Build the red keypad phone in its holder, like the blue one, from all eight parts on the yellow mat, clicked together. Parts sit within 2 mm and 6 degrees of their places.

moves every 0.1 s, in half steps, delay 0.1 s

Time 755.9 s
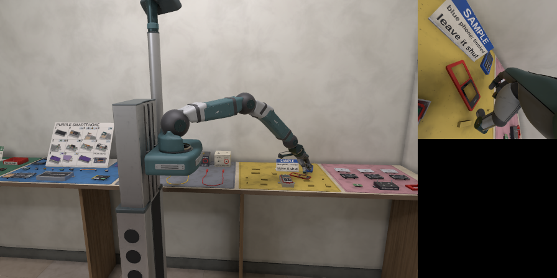C512 R634628612535591480556497582034t515513612i515580612m506544574e539528563

R506496492506516516500t501513497i502488496m500500498
R508496491505516515500t500494497i499507498m500500501
R505498490505514512500t500501500i500499499m501500500
R502498493502510509500t500492499i499508500m500500502
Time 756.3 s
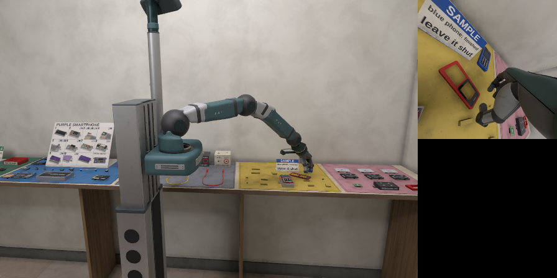C512 R635627610523595480565500576023t516521609i516573609m506544573e540530562

R502498496502506506500m500500501
hold
R502500499501502502500
hold
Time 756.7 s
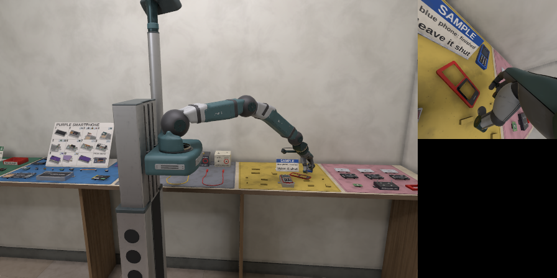C512 R635627610519596481568501573030t516515609i516578609m506544574e540531561

hold
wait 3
R485510513
R471520528501498502500
R462526536504498502500
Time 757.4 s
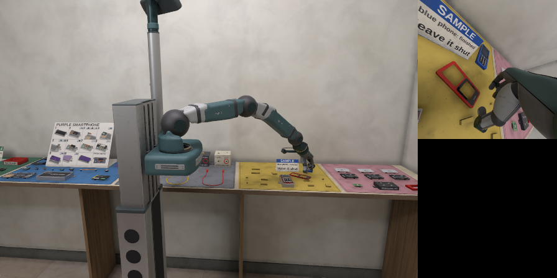C512 R635627610518596481568501573031t516515609i516579609m506544574e540531562

R464526531504498502500
R471528525
R482530516
R491526508501500502500
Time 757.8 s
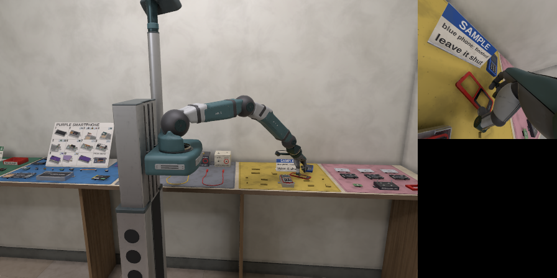C512 R627633617518597484567500574031t516515609i516579609m506544574e538532565

R497520503
hold
Ri500501500
hold
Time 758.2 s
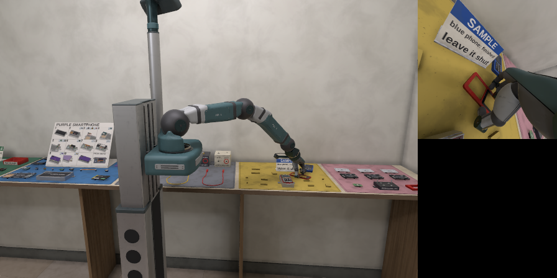C512 R626637618517597484567500574031t516515609i516578609m506544574e538534566

hold
Rt501504498i501496499
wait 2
Rt500501499
Rt500503500i501495499m500500498
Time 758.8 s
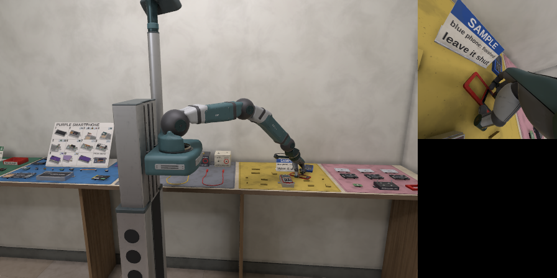C512 R626637618517597484567500574028t516517607i516577608m506544574e538534566

Rm500500497
Rm500500497
Rm500500497
hold
Rm500500498
hold
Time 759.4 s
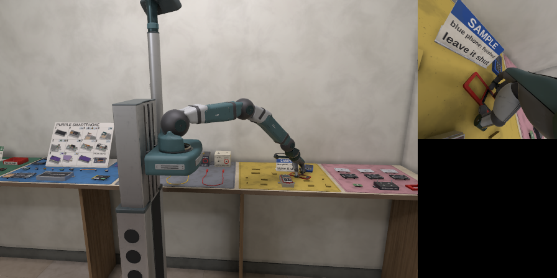C512 R626637618517597484567500574027t516517607i517576607m506544570e538534566

R499498498
R499488498
R497476500
R493462504500498500500
R485454507499496498500t500505499i500494499m500500499
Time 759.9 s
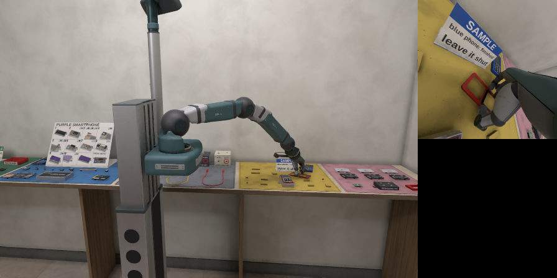C512 R626635618517597484567500574027t516517607i517575608m506544569e538532566

R478446514499494498500t500506498m500500498
R466442519499492498500
R454440524499490498500t500507498i501492498m500501498
R441438527500488497500
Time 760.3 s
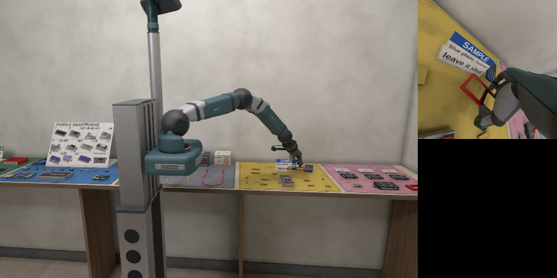C512 R622624620519597484564500577027t516518607i516576608m506544568e535521566

R430436532499486496500t500508498i501491497m500501498
R418440534497482497500
R408448537497480497500t501509497i502489496m500500498
R400458537497480497500
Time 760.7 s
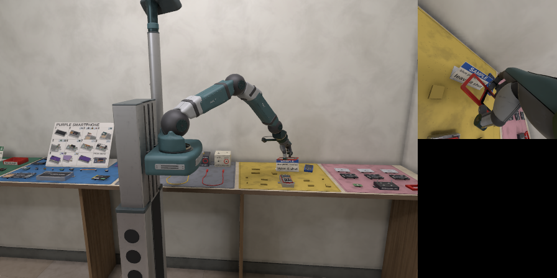C512 R608612627523596486556499583028t516518607i516576608m506545566e527505568

R397464534499478496500
R394470531498478494500t499509497m500500498
R392472528498476494500
R389474525498476494500
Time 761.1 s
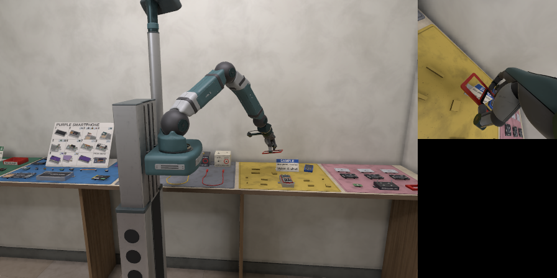C512 R590605633529595488545498590027t518518607i516576608m506545564e516493569

R388474520498476494500
R388472515498476494500
R389472512499476496500
R387472508499476496500
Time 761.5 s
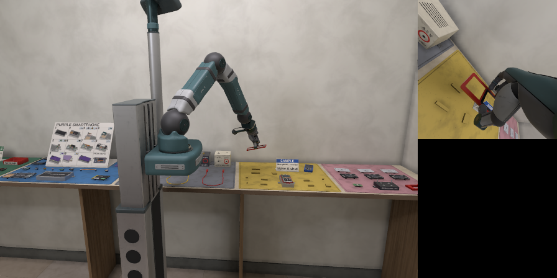C512 R565598637536593492526498596027t517518607i516576608m506545563e504483568

R388472502499476493500
R387472495499474493500
R387474492499474493500
R386484488499474493500
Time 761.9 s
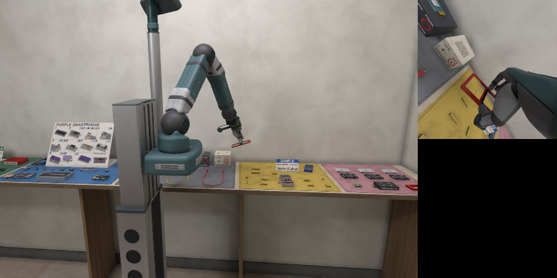C512 R543592638542591499509497600027t517518607i516576608m506545563e492474564

R388500483500474494500
R397518478500476494500
R412532478500478494500
R429536482499482496500
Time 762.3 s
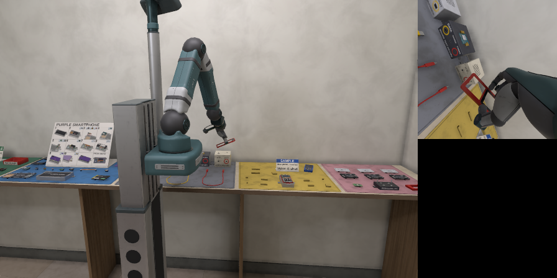C512 R521592634546589507491497600027t517518607i516576608m506545563e483469560

R446534486500486497500
R465524490
R482512494500496500500
hold
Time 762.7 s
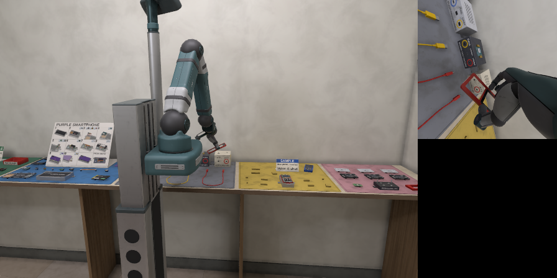C512 R510598631547587512480497598027t517518607i516576608m506545563e481470564

hold
hold
R500500500 B501500500
B505500500
B510500500
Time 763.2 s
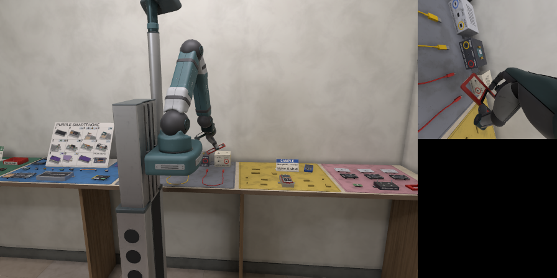C512 R509598631547587512480498598027t517518607i516576608m506545563e481471564

B517500500
B522500500
B528500500
B533500500
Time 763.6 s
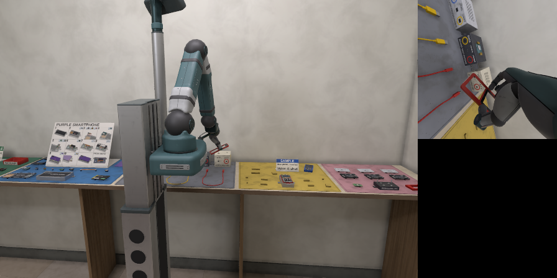C512 R515598631547587512480498598027t517518607i516576608m506545563e487471564

B538500501
B543500501
B548500501
B553500500
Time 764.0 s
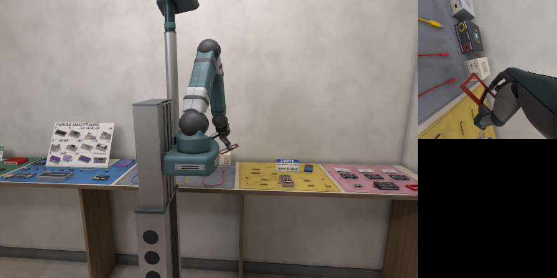C512 R530598629547587512480498598027t517518607i516576608m506545563e502471562

B557500500
B561500500
B564500501
B568500501
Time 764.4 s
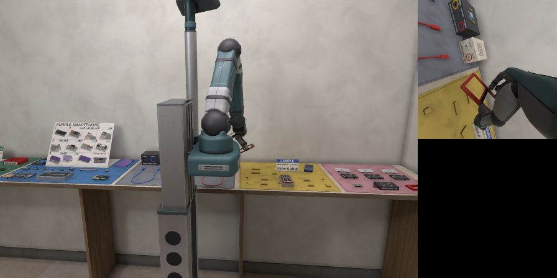C512 R550598628547587512480498598027t517518607i516576608m506545563e525471560

B570500501
B573500501
B575500501
B576500501
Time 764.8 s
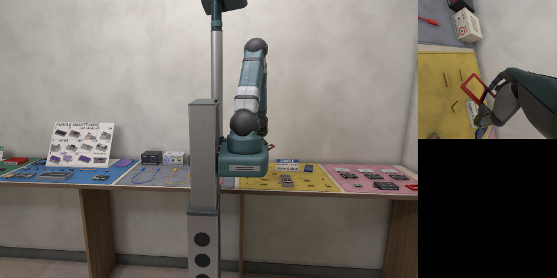C512 R581598625547587512479498598027t517518607i516576608m506545563e553471558

B577500500
B578500500
B579500501
B579500501
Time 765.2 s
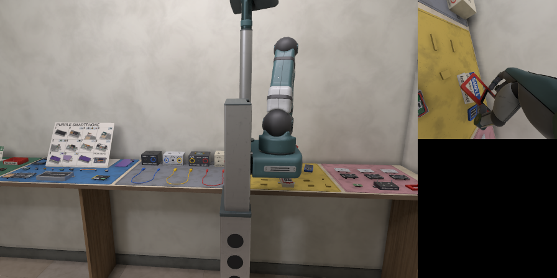C512 R613598622547587512479498598027t517518607i516576608m506545563e585471555

B579500501
B578500501
B575500501
B574500501
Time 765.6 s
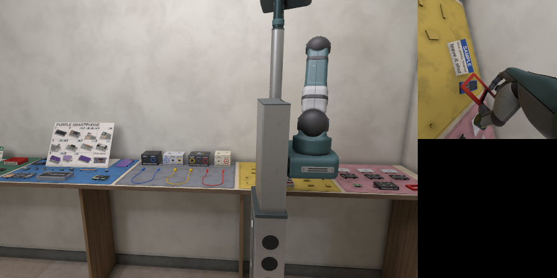C512 R645598619547587512479498598027t517518607i516576608m506545563e617471552

B572500500
B569500501
B566500500
B563500501
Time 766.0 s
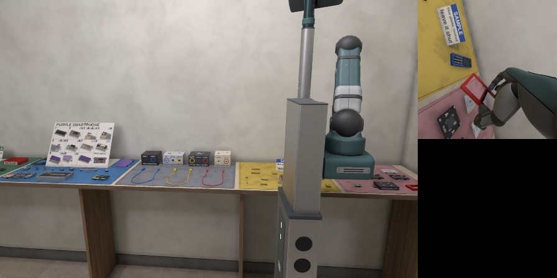C512 R674599617547587512479498598027t517518607i516576608m506545563e647471550

B559500500
B556500501
B551500501
B547500501
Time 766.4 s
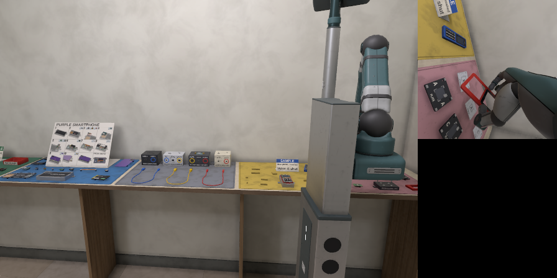C512 R699598615547587512479498598027t517518607i516576608m506545563e671471548

B541500500
B536500500
B531500500
B526500500
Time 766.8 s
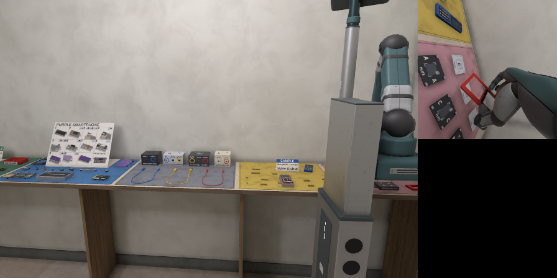C512 R715598614547587512479498598027t517518607i516576608m506545563e689471546

B520500500
Rt499509498 B514500500
B508500500
hold
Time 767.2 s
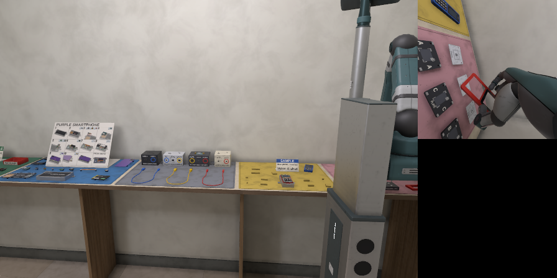C512 R725599613547587512479498598027t517518607i516576608m506545563e698471546

hold
hold
B500500501
B500500506
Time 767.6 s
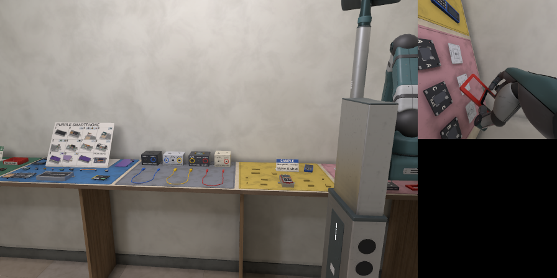C512 R726598613547587512479498598028t516517608i517575608m506545563e698471546

B500500515
B500500526
R497500500 B500500536
B500500544
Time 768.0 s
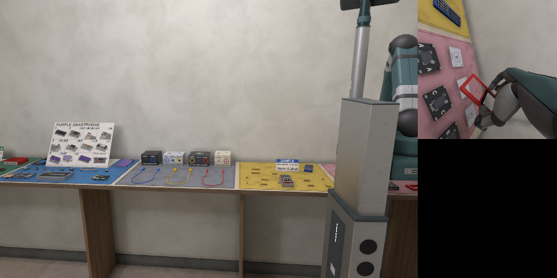C512 R722598615547587514475498597028t516517608i517575608m506545563e697471547

R498500501 B500500552
B500500560
B500500568
B500500573
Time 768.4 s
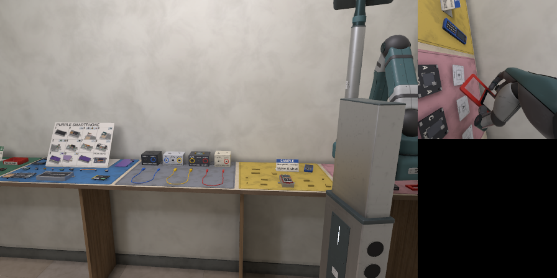C512 R708599621544587520463498593028t516517608i517575608m506545563e691471551

B500500578
B500500581
B500500584
R497500499 B500500585
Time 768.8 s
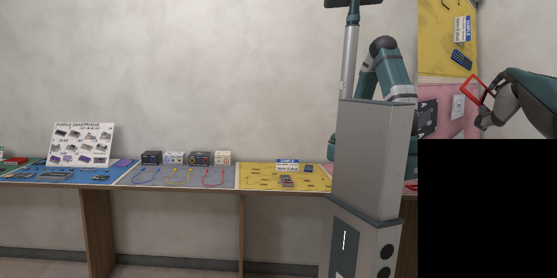C512 R679599627538587530442498581028t516517608i517575608m506545563e680471554

B500500587
B500500585
B500500583
B500500580
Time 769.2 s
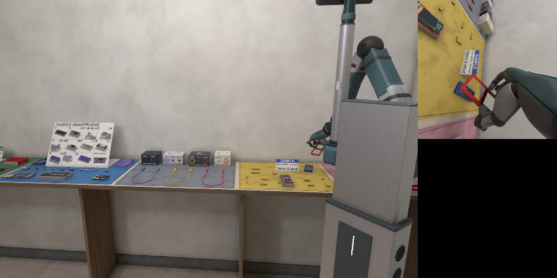C512 R648599626530587538424498565028t516517608i517575608m506545563e668471556

B500500576
R500498500 B500500570
B500500564
B500500557
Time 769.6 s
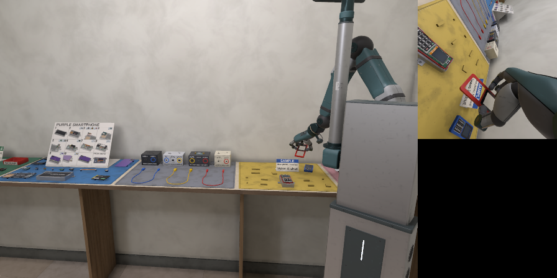C512 R623599618521587544412498547028t516517608i517575608m506545563e657471554

B500500549
R502500500 B500500539
B500500530
B500500521
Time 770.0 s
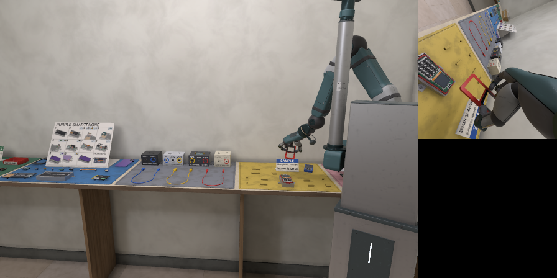C512 R608598611515587546406498535028t516517608i517575608m506545563e650471552

B500500511
R502500501
hold
hold
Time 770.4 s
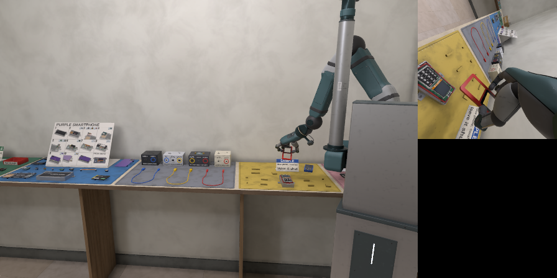C512 R603598608513587547405498530028t516517608i517575608m506545563e648471551

hold
R499502497
R491518488503494499500
R482538479504490499500
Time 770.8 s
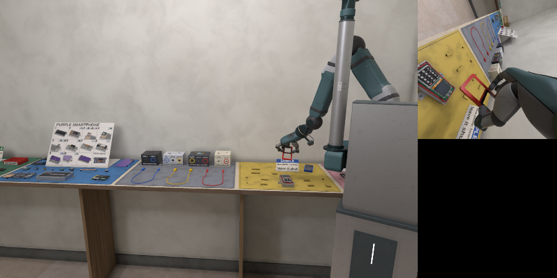C512 R603599608513587547405498530028t516517608i517575608m506545563e648471551

R474556467505484498500
R469566461506482496500
R470564459507482498500
R474554465507484498500
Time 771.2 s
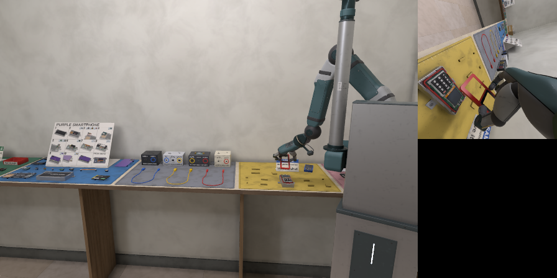C512 R598610602509585552402499519028t516517608i517575608m506545563e639477556

R482540472504488499500t501510497
R488528481503492499500
R493514489
hold
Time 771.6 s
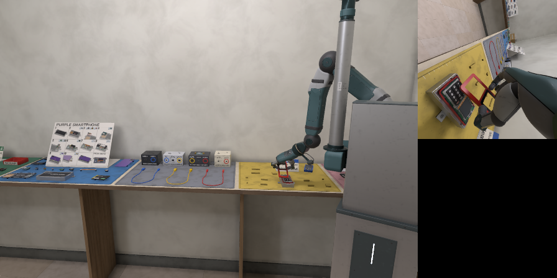C512 R594618597505583555401499511028t516517608i517575608m506545563e631485559

hold
hold
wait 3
R513504494499500497500
R526510488496500494500
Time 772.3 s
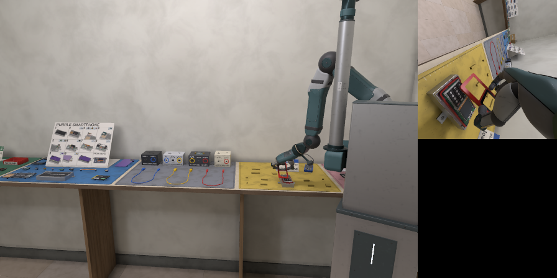C512 R594618597505584555401499511028t517517608i517575608m506545563e630485559

R528516487496500494500
R521522490496500494500
R511526498
R506526507499500497500
